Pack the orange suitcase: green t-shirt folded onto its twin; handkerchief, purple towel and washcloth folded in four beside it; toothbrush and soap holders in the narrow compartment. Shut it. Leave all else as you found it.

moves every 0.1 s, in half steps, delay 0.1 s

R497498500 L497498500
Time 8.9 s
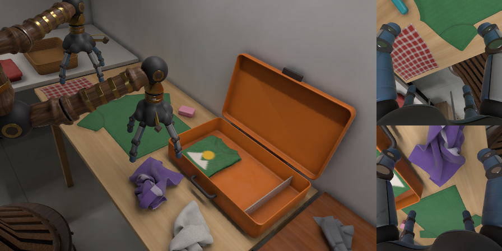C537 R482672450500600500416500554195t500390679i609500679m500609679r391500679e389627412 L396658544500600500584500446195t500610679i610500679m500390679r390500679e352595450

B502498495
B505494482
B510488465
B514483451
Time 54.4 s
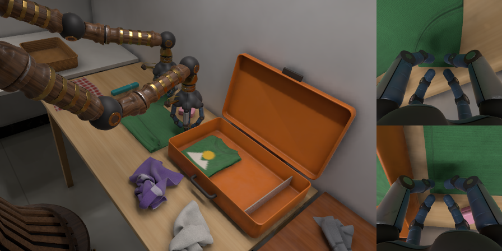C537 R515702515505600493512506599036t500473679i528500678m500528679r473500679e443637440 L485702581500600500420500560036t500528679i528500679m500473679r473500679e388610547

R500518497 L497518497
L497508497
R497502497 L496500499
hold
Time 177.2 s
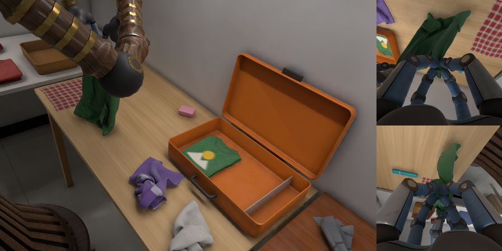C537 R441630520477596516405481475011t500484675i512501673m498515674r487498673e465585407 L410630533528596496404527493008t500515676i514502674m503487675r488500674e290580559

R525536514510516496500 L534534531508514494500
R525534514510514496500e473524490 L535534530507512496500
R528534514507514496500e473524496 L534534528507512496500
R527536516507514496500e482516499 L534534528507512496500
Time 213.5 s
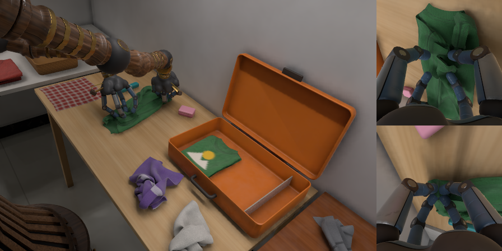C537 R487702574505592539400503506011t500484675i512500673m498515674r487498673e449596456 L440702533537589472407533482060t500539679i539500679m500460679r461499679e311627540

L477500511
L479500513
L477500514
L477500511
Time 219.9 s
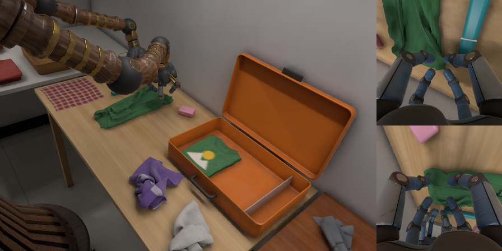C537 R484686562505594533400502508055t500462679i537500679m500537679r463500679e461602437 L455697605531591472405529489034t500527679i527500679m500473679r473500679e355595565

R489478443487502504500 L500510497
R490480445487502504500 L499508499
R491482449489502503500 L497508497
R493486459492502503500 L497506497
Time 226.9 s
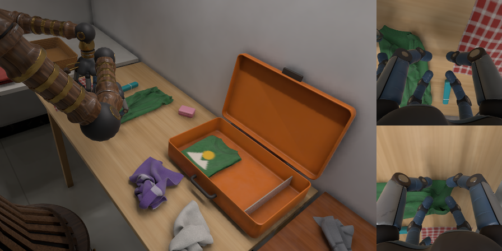C537 R429696514500600500401500510049t500465679i534500678m500534679r465500679e449624412 L401687550500600501400500494050t500535679i535500679m500465679r465500679e298609560

hold
hold
hold
hold
hold
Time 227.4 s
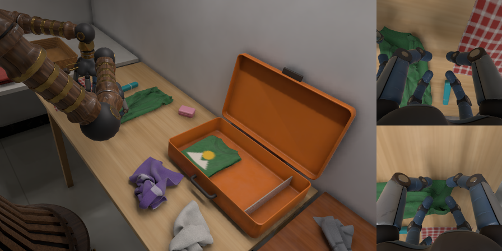C537 R429696515500600500401500510049t500465679i534500678m500534679r465500679e449624412 L401687550500600500400500494050t500535679i535500679m500465679r465500679e298609560

L501500499
hold
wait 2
R499508496
R499516496
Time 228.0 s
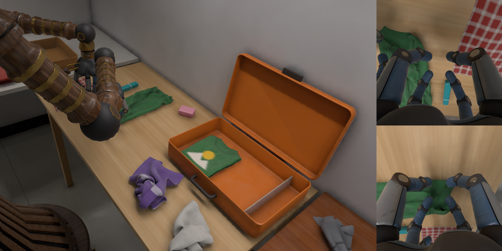C537 R429696515500600500401500510049t500465679i534500678m500534679r465500679e449624412 L402687550500600500400500494050t500535679i535500679m500465679r465500679e298609560

R499522496
R499526496
R499524496
R500518494
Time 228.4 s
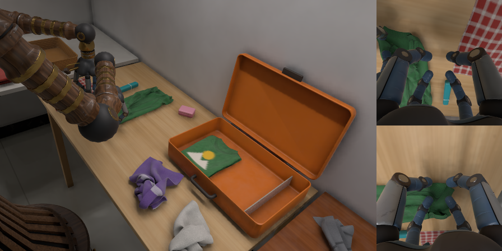C537 R428702514500600500401500510049t500465679i534500678m500534679r465500679e447625411 L402687550500600500400500494050t500535679i535500679m500465679r465500679e298609560

R500508494
hold
hold
R499500499
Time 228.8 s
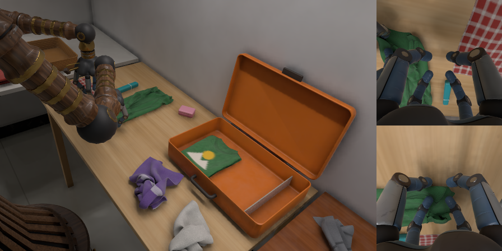C537 R428704514500600500401500510049t500465679i534500678m500534679r465500679e446626411 L402687550500600500400500494050t500535679i535500679m500465679r465500679e298609560

R499502499
R500502497
R500504497
R500504497
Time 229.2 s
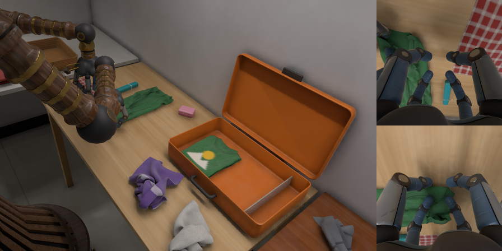C537 R428705514500600500401500510049t500465679i534500678m500534679r465500679e446626411 L402687550500600500400500494050t500535679i535500679m500465679r465500679e298609560

R500502497
R500502497
R500504497
R499504499
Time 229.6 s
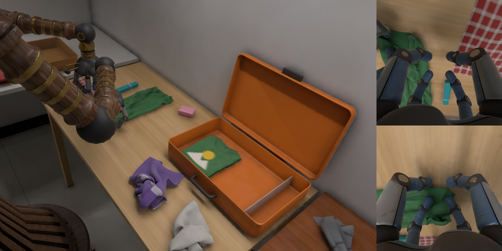C537 R428706514500600500401500510049t500465679i534500678m500534679r465500679e446626411 L402687550500600500400500494050t500535679i535500679m500465679r465500679e298609560

R497504497
R499504496
hold
Rt500502500i498500500m500498500r501500500
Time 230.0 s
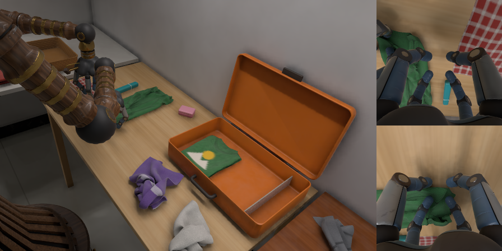C537 R428706514500600501401500510049t500465679i534500678m500534678r466500678e446626411 L402687550500600500400500494050t500535679i535500679m500465679r465500679e298609560

Rt500502499i497500499m500497499r503500499
Rt500508496i488500495m500488495r512500495
Rt500499500i501500500m500501500r499500500
Rt500504499i494500498m500494498r505500498
R500502497t500508497i488500495m500488495r511500495
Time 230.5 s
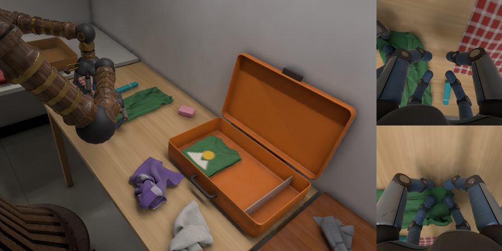C537 R428707514500600501401500510040t500469677i529500677m500529676r472500676e446626411 L402687550500600500400500494050t500535679i535500679m500465679r465500679e298609560

Rt500514494i481500491m500482491r517500492
Ri486500493m500486493r513500494
R499500499t500503499i496500499m500496499r504500499
R499502499t500497503i504501504m500504504r496500504
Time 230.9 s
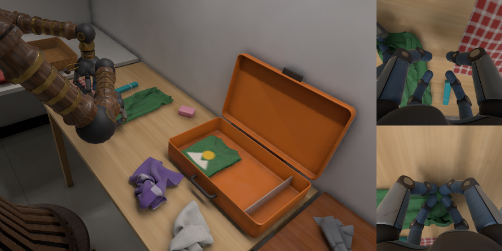C537 R428707514500600500401500510013t500482672i514499670m500515670r485499670e446626411 L402687550500600500400500494050t500535679i535500679m500465679r465500679e298609560

R500502497t500494504i507501505m500506505r493501505
R500502497t500495504i507500504m500507504r493501505
R500502497i506500503m500506503r493500504
R500504497t500496502i504500502m500506503r492500504
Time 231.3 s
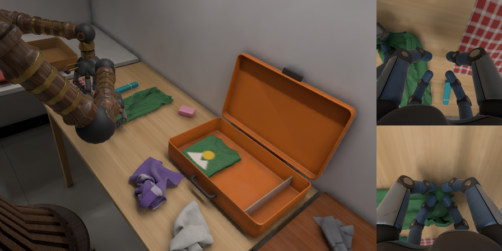C537 R428708514500600500401500510022t500478675i521500675m500520674r482500673e446626411 L402687550500600500400500494050t500535679i535500679m500465679r465500679e298609560

Rt500496502i503500502
Ri503500502m500505503r492500504
Rt500497503i503500503m500505504r493500505
Rt500498501i500500501m500502501r496500503
Rt500506498i489500495m500491496r507500498
R500506497t500513494i480500489m500481490r516500492
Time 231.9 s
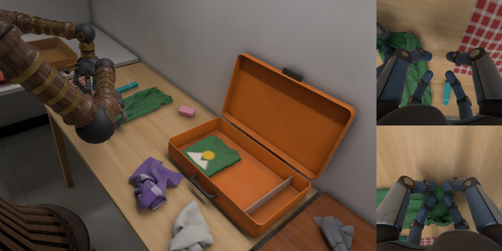C537 R428707514500600501401500510026t500476677i523500677m500522676r480500675e446626411 L402687550500600500400500494050t500535679i535500679m500465679r465500679e298609560

Rt500515492i478500487m500480488r518500490
Rt500514492i480500487m500480488r519500488
Rt500511494i482501489m501482489r517501490
R499502496t500510495i483501490m501483490r516501491
Rt500509495i484501490m501484491
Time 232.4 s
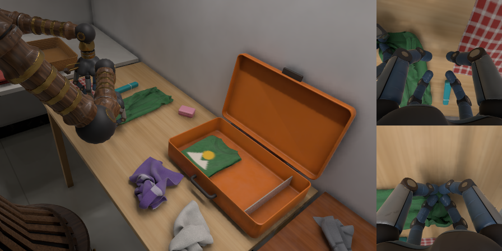C537 R428708514500600501401500510008t500485673i513499673m499513672r486499672e446626411 L402687550500600500400500494050t500535679i535500679m500465679r465500679e298609560

R500504497t500508495i485501491m501486491r514501492
Rt500510494i483501489m501483489r517501490
Rt500512493i480501488m501481488r519501489
Ri480501487m501480487r519501488
Rr520501488
Rt500513492i479501486
R499504496
hold
Rr520501487
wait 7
R499498496504502504500 L503500492
R500490494508502508500 L507502484
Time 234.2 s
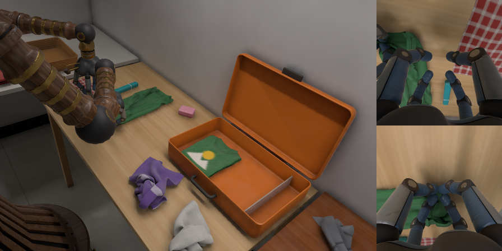C537 R428708514500600501401500510008t500486674i513498673m499513673r486499673e445626411 L402687550500600500400500494050t500535679i535500679m500465679r465500679e298609560

R500482494516500513500 L511506477
R503478494520500517500 L513510473
R501482493523500520500 L516512470
R501490493524500521500 L517514469500498500500
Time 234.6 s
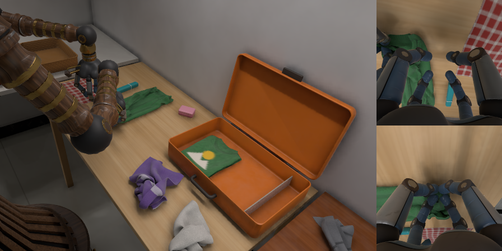C537 R428704514491599512401489511008t500486674i512498673m499513673r486499673e444629402 L404689546500600500400500494050t500535679i535500679m500465679r465500679e301611559

R503494494527500521500m501479486 L517518469500496500500
R501496496527500521500 L516520470500496500500
R501498496524500521500 L514518472500496500500
R503498494521500518500 L513518476500496500500
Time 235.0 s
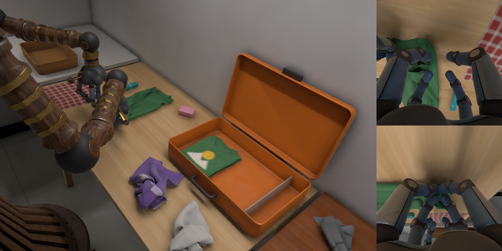C537 R428703514475592531404472507007t500486674i512498673m499513673r486499673e438634388 L408693539499600500400499492050t500535679i535500679m500465679r465500679e306614556

R503498494517500514500 L508514480500496500500
R501500496513500510500 L506510486501496499500
L503504492
hold
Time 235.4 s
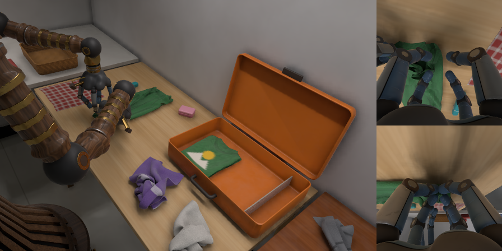C537 R428702514466584543408461502007t500486674i512498673m499513673r486499673e434635381 L410697535499600500401499488050t500535679i535500679m500465679r465500679e308617553

R499498499
hold
hold
hold
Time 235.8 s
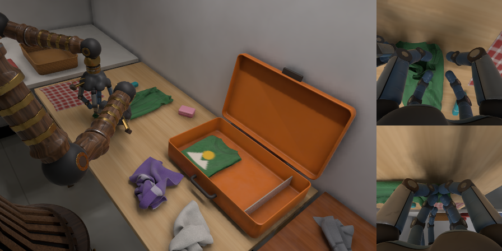C537 R428702514465583543408461502007t500486674i512498673m499513673r486499673e433635381 L410697535500600500401500488050t500535679i535500679m500465679r465500679e308617553

hold
hold
hold
hold
hold
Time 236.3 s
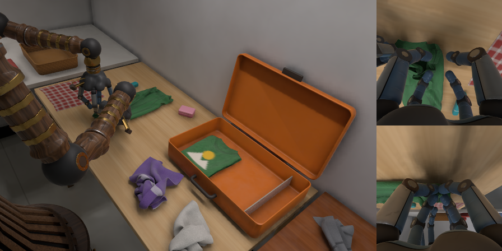C537 R428702514465583543408461502007t500486674i512498673m500513673r486499673e433635381 L410697535500600500401500488050t500535679i535500679m500465679r465500679e308617553

hold
hold
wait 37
L499508499e507496504
L500518497
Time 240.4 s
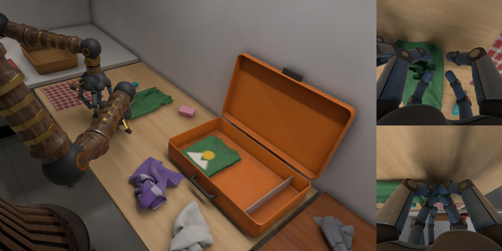C537 R428702514465583543408461502007t500486674i512498673m500513673r486499673e433635381 L410697535500600500401500488050t500535679i535500679m500465679r465500679e308617553

L501524499
Rr521501487 L503528497
L501524496
L500520497
